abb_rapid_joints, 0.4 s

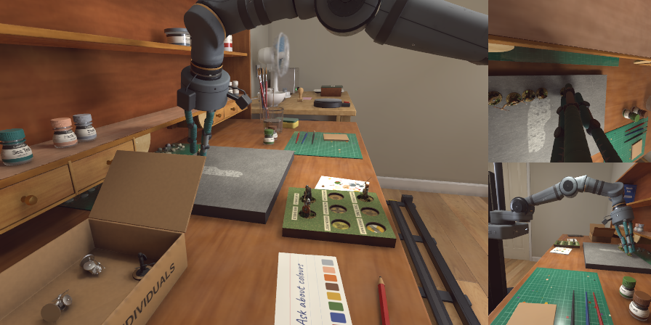R joints 13 -10 60 41 -39 73 -64, 796 -157 52, 28 -30 -91, 67 -62 41, 20. Torso joints 605. Base. Camera 489 464 245, 28 -90 -32, -96 -29 -2
MoveAbsJ [13.3,-9.8,60.3,41.3,-39.1,72.7,-64.0], vmax, fine, tool0;
g_MoveTo 20.3;
Set_torso [604.7];
Set_base [0.0,0.0,0.0];

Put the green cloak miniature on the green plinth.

MoveAbsJ [13.3,-9.7,60.4,41.2,-39.1,72.8,-64.1], vmax, fine, tool0;
g_MoveTo 7.3;
Set_base [0.0,-0.2,0.0];
